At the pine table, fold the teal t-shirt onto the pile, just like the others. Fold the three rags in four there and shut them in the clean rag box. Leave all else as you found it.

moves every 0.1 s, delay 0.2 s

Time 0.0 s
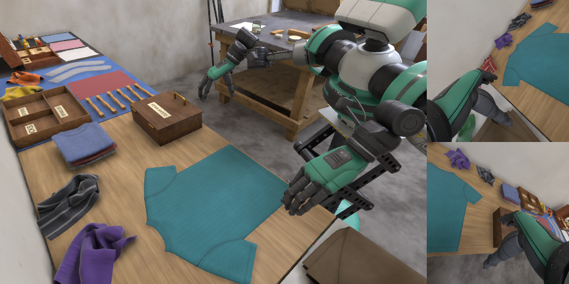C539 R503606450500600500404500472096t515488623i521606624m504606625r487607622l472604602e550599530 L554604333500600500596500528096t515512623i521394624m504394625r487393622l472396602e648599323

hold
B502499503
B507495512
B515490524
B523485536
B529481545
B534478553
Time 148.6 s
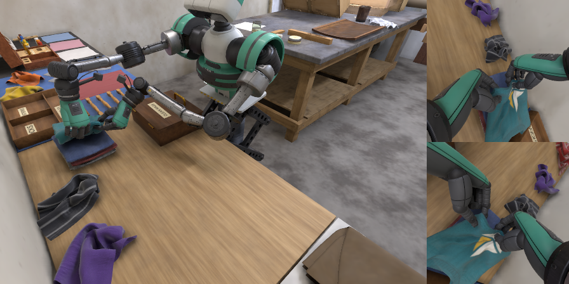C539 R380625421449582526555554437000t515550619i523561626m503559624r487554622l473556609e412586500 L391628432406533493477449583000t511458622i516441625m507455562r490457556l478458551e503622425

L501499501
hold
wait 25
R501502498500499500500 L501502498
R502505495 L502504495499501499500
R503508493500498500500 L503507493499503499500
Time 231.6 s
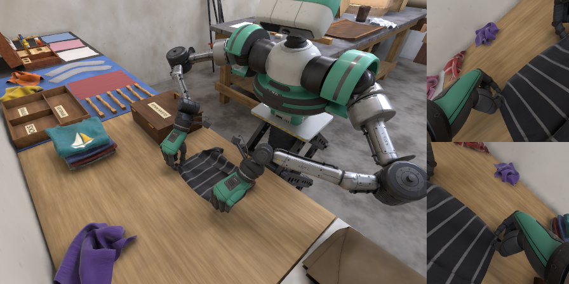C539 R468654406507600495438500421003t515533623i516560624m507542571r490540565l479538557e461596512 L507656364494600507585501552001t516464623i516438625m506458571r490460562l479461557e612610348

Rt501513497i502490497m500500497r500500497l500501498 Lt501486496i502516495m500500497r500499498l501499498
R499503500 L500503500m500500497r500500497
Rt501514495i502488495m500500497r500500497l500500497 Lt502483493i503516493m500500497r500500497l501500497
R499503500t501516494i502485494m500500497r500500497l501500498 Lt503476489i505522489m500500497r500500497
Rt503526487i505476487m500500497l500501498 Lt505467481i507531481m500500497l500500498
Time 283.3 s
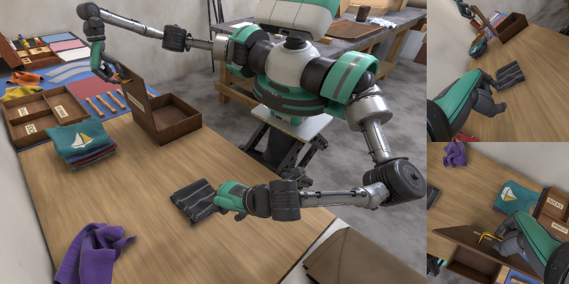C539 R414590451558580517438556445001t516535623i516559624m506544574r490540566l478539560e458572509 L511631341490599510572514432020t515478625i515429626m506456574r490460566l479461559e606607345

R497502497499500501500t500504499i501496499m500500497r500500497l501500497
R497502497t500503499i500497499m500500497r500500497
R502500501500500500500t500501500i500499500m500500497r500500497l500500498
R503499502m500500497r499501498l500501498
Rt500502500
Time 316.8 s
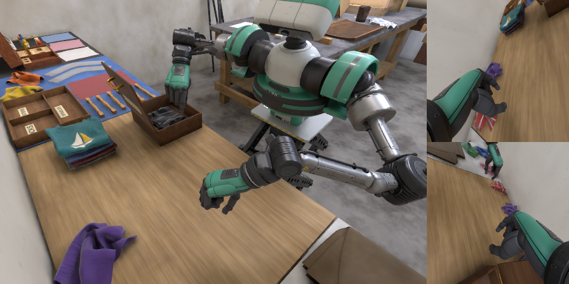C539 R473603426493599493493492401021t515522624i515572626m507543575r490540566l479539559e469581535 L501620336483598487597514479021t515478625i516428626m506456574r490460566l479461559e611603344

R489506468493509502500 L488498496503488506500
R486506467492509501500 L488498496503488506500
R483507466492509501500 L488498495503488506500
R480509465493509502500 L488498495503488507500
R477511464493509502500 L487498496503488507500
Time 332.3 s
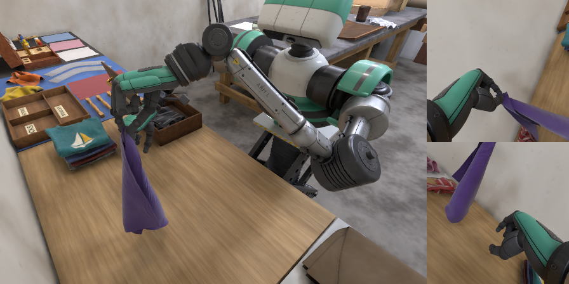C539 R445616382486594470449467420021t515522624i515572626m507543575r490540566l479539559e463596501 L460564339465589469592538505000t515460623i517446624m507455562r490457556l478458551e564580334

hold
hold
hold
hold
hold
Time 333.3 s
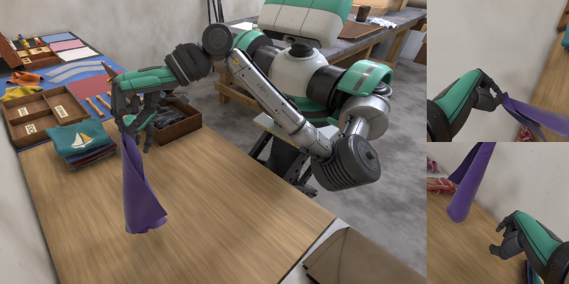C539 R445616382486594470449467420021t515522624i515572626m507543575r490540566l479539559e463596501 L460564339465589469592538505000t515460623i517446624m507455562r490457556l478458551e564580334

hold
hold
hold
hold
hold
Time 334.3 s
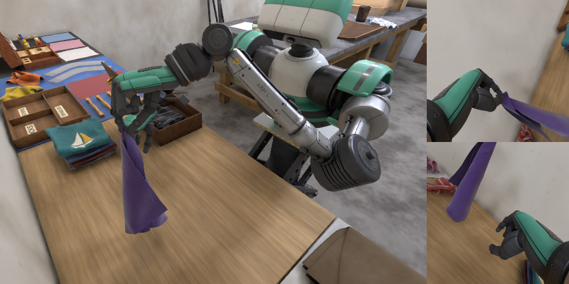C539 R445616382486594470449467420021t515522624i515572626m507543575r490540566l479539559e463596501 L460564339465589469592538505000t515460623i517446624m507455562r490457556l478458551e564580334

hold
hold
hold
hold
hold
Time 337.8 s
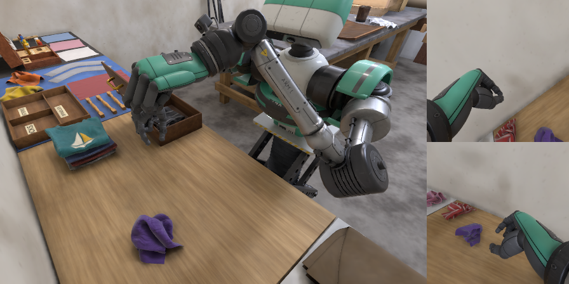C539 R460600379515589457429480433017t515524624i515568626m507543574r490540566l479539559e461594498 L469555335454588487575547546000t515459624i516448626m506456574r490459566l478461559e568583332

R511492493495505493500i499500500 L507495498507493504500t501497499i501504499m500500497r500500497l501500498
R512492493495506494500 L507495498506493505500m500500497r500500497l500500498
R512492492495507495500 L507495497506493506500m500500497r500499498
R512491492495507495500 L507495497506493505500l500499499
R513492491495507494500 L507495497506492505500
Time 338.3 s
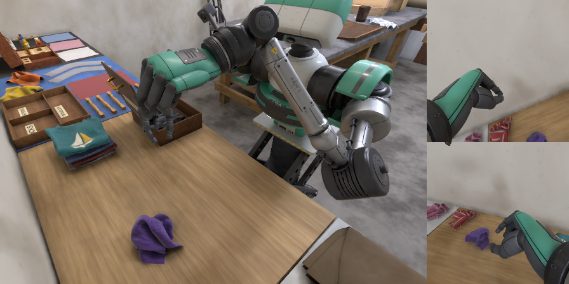C539 R466596376522583448421484441016t516525624i515568626m507543574r490540566l479539559e461595494 L472552334447584491564547561000t515459624i517448626m506456569r490459561l479460555e569584331

R513492490495507494500 L507495498506492505500m500500501
R513493490495507494500 L507496498506493505500m500500501
R513493490495506495500 L507496497506493505500t500496498
R514494489495506495500 L507496497507493505500i500503499e502500499
R514494488495507494500 L507495497507493506500e502500499
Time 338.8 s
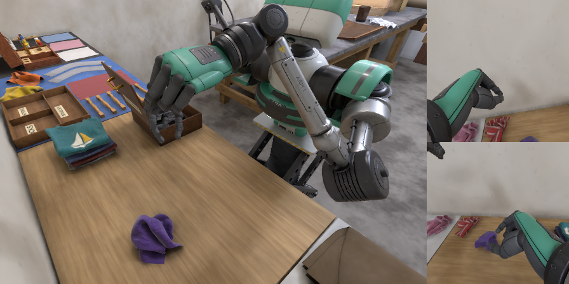C539 R473591370524575438413489453016t516525624i515568626m507543574r490540566l479539559e460597487 L476549333440579492550545574000t515459624i517448626m506456568r490459560l479459554e570586331

R514494487495507494500 L507495498506492506500i501503499e501501500
R514494487495507495500 L507496498506492505500
R515494486495507495500 L506497498506493505500
R514495486495506494500 L506498498506493505500t501496499i500501500r500500501l500501501
R511496488496505495500 L505498498505494504500m500500501
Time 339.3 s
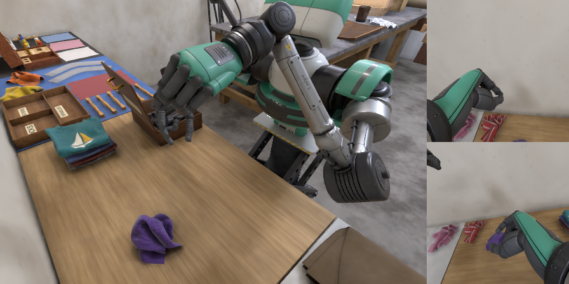C539 R480588364523567429407495465016t515525624i515568626m507543574r490540566l479539559e460599477 L479547331433574492534540585000t514460624i518450625m506456568r490459560l479459554e570586331

R508497492497504497500 L503498499504496503500t500495498i500501499r500501501l500500501
R505498496 L501498500
hold
Lt500496499i500500499
hold
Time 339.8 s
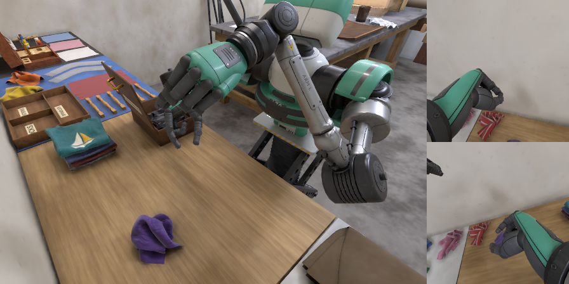C539 R485586359523561424404500471016t515525624i515568626m507543574r490540566l479539559e461601468 L481546330429570492525536590000t514461624i518450625m506456569r490459561l478460555e570588331

Li500499500m500500501r500500501l501500501
L501500500t500496498
Lm500500501
Lm500500501r500500501
Lt500495499i500500499r499500500
R500500501501499500500t499501500 L501501499499500499500m500500499r500500499l500500499
R498500503502498502500 L505505496498503497500m500500498
R495499505504495504500t499500500e497492508 L511510493496506495500t501496498i501499500
R493500507507492507500e495489512 L516516489494509492500t501499499i500495501m500500501r500500501l500500501
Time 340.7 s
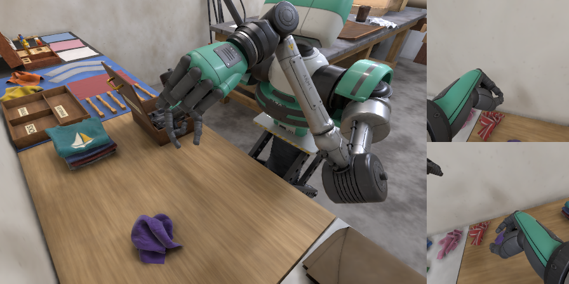C539 R485586359523562425404500470016t515525624i515568626m507543574r490540566l479539559e461601468 L481546330429570491526537589000t514461624i518451625m506456570r490459562l479460556e570588331

R491501509509490508500t500499500i500501500 L518521487492510490500t500503499i499492501m500500504r500500502l500501503
R489503509510490508500 L518524487492511490500t500508500i498487501m500500505r500501503l500501504
R489503509509490508500t500498500i500502500 L516526489492512489500t500504500i499491501r500500502
R489505510509490509500 L514528490492512489500t500506500i499491499r500500502
R489506510509489509500 L511530492492511489500t500503500e527509495
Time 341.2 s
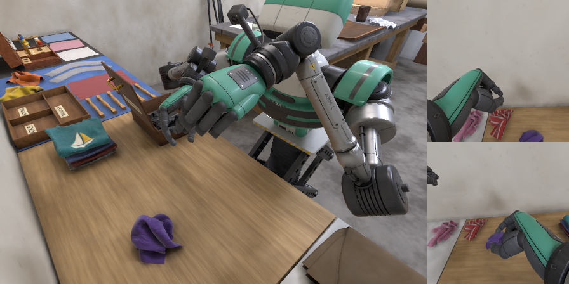C539 R481588363524573437410493457016t515525624i515569626m507543574r490540566l479539559e459596473 L489556325439579494545541580000t514464623i517445627m506456573r490460564l479461558e581593327

R488507509510489508500 L509531494492511489500t500504501i499496500
R488508510509490508500t500499500i500501500 L506533496493511490500t501504501i499496500
R488509510509491509500 L503534497494511490500t501502500i499497500
R487512509508491510500t501499500 L501535499495510491500t500503500i499496500
R486515508507492511500 L500537500497507493500t500502500
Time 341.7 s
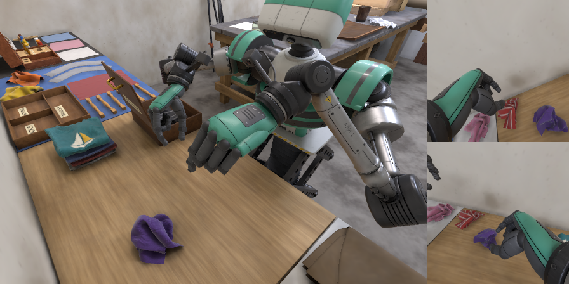C539 R474592369521586454422487439019t514523624i515570626m507543574r490540566l479539559e459593479 L496573321455589493568539562011t514471624i516435626m506456574r490460566l478461560e594598325

R484520508506492512500 L499541501498506494500t500503500i499496500
R482524507506493512500 L499544501499505494500
R480528506506493512500 L498546501500505494500t500503500i500496500
R478531505506493512500 L497548502500505494500
R479530504505493511500e503503512 L496546503499505495500t500502500
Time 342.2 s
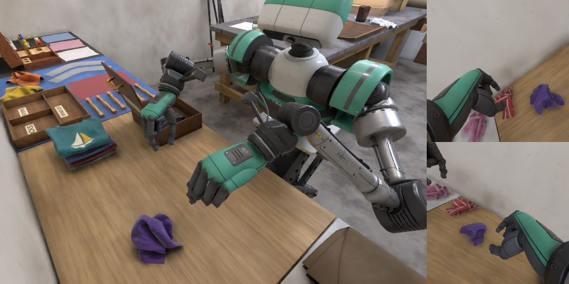C539 R465601373507594468435480427020t515522624i515571626m507543574r490540566l479539559e459594485 L496594321467594493581532549017t515475624i515430626m506456574r490460566l478461560e601605327

R484526503504495508500e502502509 L496537504499503496500i500499500
R489517502502497506500 L498525504500502497500
R495508501 L499512502
hold
R500500501500500500500
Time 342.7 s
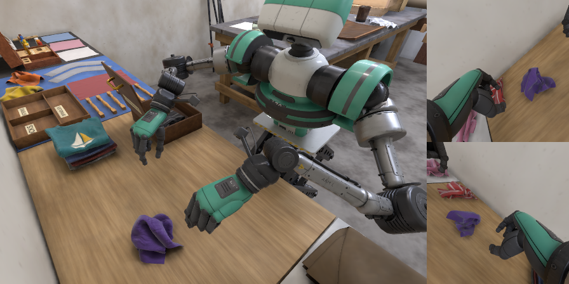C539 R455616375493597475447475419020t515522624i515571626m507543574r490540566l479539559e460596490 L495615323475597495587525543021t515477624i515427626m506456574r490460566l478461560e605611329

hold
hold
hold
R504499493500502499500t500501500i500499500 L503499496
R509500485500504497500i500500499 L507499490
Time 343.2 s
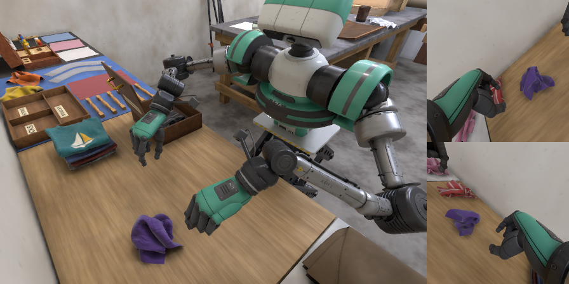C539 R455616375493597475447475419020t515522624i515571626m507543574r490540566l479539559e460596491 L495616323475597495587525543021t515477624i515427626m506456574r490460566l478461560e605611330

R514502476500505495500 L511500484
R517505471500507493500t500499500i500501500 L513500480
R518507469500508493500 L513500479
R517508469500508493500i500501500 L513499480
R516509470499508493500e504504464 L512499482
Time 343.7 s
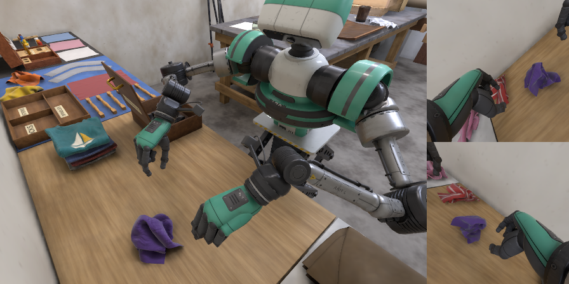C539 R462618364499597476438481424020t515522624i515571625m507543574r490540566l479539559e460598479 L499616316475597495587525543021t515477624i515427626m506456574r490460566l478461560e610610329

R516510471499508493500i500501500 L511499482e514492499
R515512472500509494500 L510500482
R514513472501509495500 L510500483501501501500
R514516473501509495500 L509502484502501501500
R513518473501509496500 L508503484503501501500
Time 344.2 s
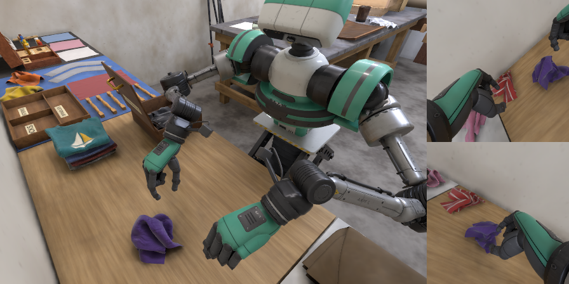C539 R471623349508597476426490434021t515522624i515572625m507543574r490540566l479539559e463601460 L506616306475597495587525543021t515477624i515427626m506456574r490460566l478461560e617607329

R511521473502510496500 L507504485503501502500
R510523475502509496500 L507504486502501502500
R508519480501508497500 L506503489502501501500
R506514486500506498500 L504502492
R503507493500503499500 L501501496
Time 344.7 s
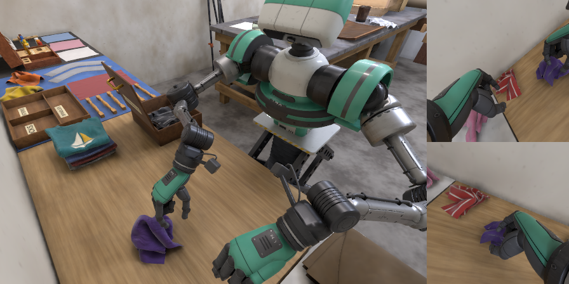C539 R478634335513597478415499447021t515522624i515572625m507543574r490540566l479539559e471605444 L510618298472596500587525542021t515477624i515427626m506456574r490460566l478461560e621606330

hold
hold
hold
R500504500
R499508500
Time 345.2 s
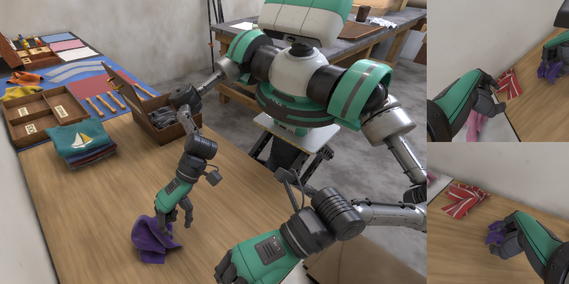C539 R479637332513597478413500450021t515522624i515572625m507543574r490540566l479539559e475606439 L510618297472596501587525542021t515477624i515427626m506456574r490460566l478461560e622606330

R499513501499500501500
R498517501
R498519501499500501500e499505504
R498518500499500501500
R498518500499500501500
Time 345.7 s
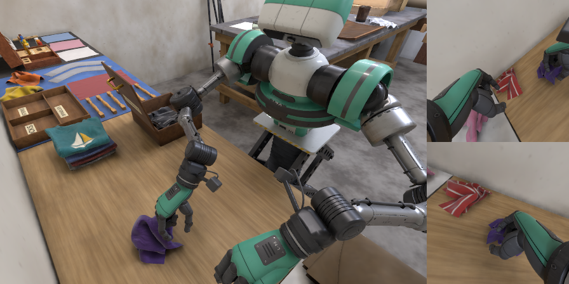C539 R478643332512597477413499451021t515522624i515572625m507543574r490540566l479539559e475608440 L510618297472596501587525542021t515477624i515427626m506456574r490460566l478461560e622606330

R499518500
R499515501499500501500
R499510501
R499505501
hold
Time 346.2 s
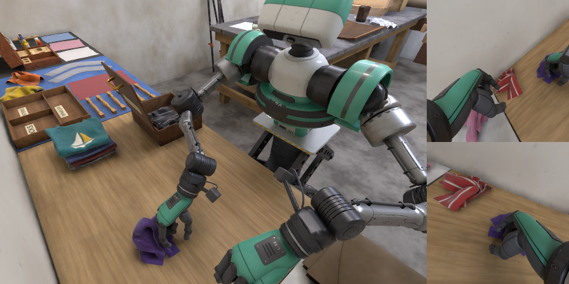C539 R477652332510596475413497450021t515522624i515572625m507543574r490540566l479539559e476611442 L510618297472596501587525542021t515477624i515427626m506456574r490460566l478461560e622606329

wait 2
R501501500
R501502499
R501503499
R500503499
R500503500
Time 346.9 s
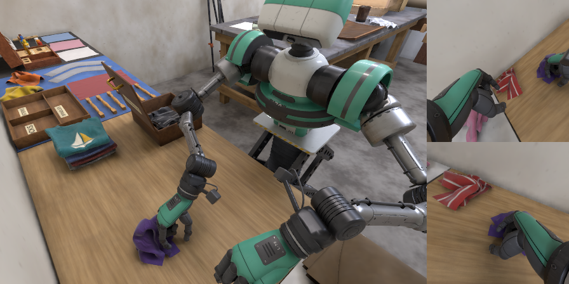C539 R477653332510596475413496451021t515522624i515572625m507543574r490540566l479539559e476612442 L510618297472596501587525542021t515477624i515427626m506456574r490460566l478461560e622606330

hold
R501504500
hold
Rt500499500
hold
R500503500
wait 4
R501503500501500500500t500499500
Ri500501501
R501503500500499500500t499500500
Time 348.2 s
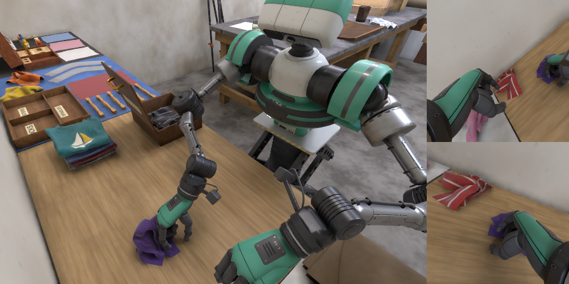C539 R477654332510596475413496451021t515522624i515572625m507543574r490540566l479539559e476612442 L510618297472596501587525542021t515477624i515427626m506456574r490460566l478461560e622606330

Rt500507499i500494499m500500499
R500503500500500500500t501517496i502484496m500500497r500500497l501501498
Rt503527492i504474491m500500497l501500497
R500502500t503527490i504474490m500500497r500500497l501500497
R500501500t499488504i498512504m499500500r500500499l500500499
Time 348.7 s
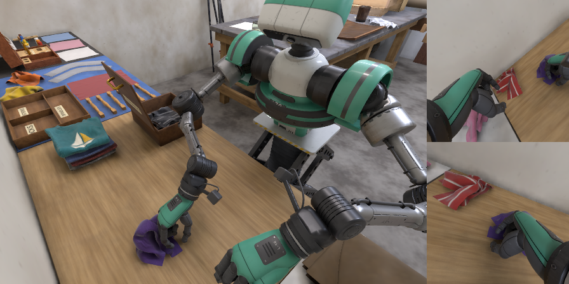C539 R477654332509596474413495450011t515528623i516566624m507543573r490540565l479539559e476613442 L510618297472596501587525542021t515477624i515427626m506456574r490460566l478461560e622606330

R500501500t498486505i497514505m499500503r500500503l500500503
R500501500i498512504m500500502r500501503
R501504500t499494502m500500502r500500503
Rt499501500i500497499r500500501
Rt501509498i502488497m500500498r500500498l500500498
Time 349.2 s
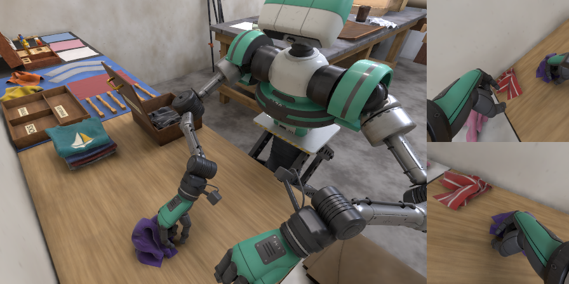C539 R477654332509596474413495450004t516534623i515564625m506543573r490540565l479539559e476613442 L511618297472596501587525542021t515477624i515427626m506456574r490460566l478461560e622606329

R500504500t502520493i504477492m500500497r500500497
R499503500t504531485i506470485m500500497r500500497l501500497
Rt503524488i504478488m500500497r500500497l501501497
Rt502518492i503484492m500500497r500500497
Rt499490504i498510504m500500499r499500500l500500499
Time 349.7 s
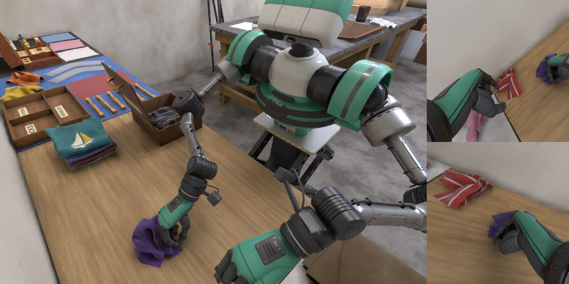C539 R478655332510596475413495450000t516543621i517552622m506543571r491540563l479539557e476613442 L510618297472596501587525542021t515477624i515427626m506456574r490460566l478461560e622606330

R500502501t499493503i499508503m500500505r499500505l500499504
R500503501t500504499i501496499m500500504r500500503l500500503
Rt501514495i502487495m500500498r500501499l500501499
Rt502523489i504478489m500500497r500500497l500500497
R499503500t502524488i504478488m500500497r500500497l500500498
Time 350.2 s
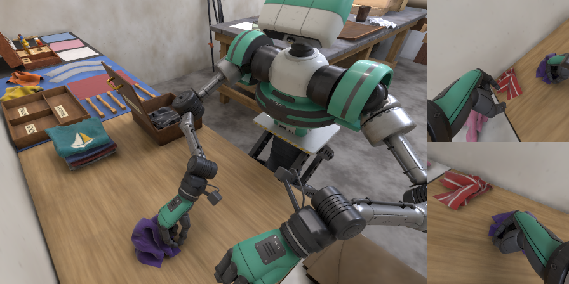C539 R478654332509596474413495450000t516542622i517554623m506543573r490540564l479539558e476613442 L511618297472596501587525542021t515477624i515427626m506456574r490460566l478461560e622606329

Rm500500497r500500497l501501498
Rt499493503i499505503m500500505r500500505l500500504
Rt499499501i499501501m500500505r500500505l500499504
Rt499493503i498506502m500500505l500499504
Rt499494502i499502501
Rt499498501i500500501r500500501
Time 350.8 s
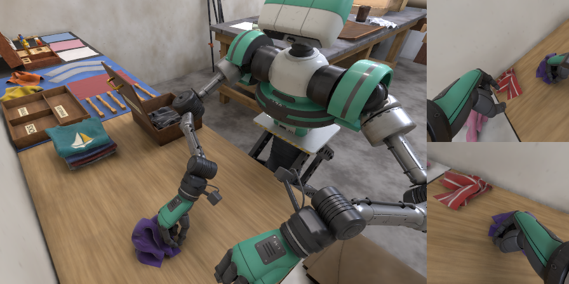C539 R477654332509596474413495450000t516543623i517555624m506543573r490540565l479539558e476613442 L511618297472596501587525542021t515477624i515427626m506456574r490460566l478461560e622606330

Rt499500501i500498501
Ri500497501
Rt499501501i500496500
R500504501t500503501i501494499
Rt499504500i501494498
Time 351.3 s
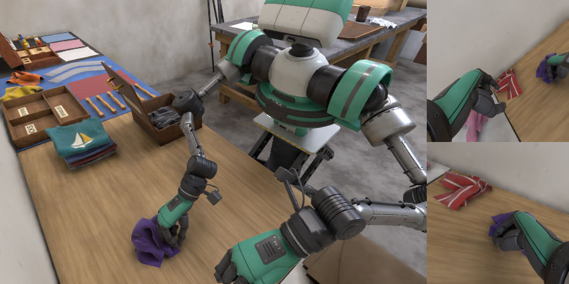C539 R477654332509596474413495450000t516542624i516554626m506543574r490540566l479539560e476613442 L511618297472596501587525542021t515477624i515427626m506456574r490460566l478461560e622606329

Rt499504500i501493498
R500504501t500507497i502489497m500500499r500500499l500500499
Rt502523489i505472487m500500497r500500497l500500498
Rt504539478i509458474l501500497
Rt506547471i510454466m500500497r500500497
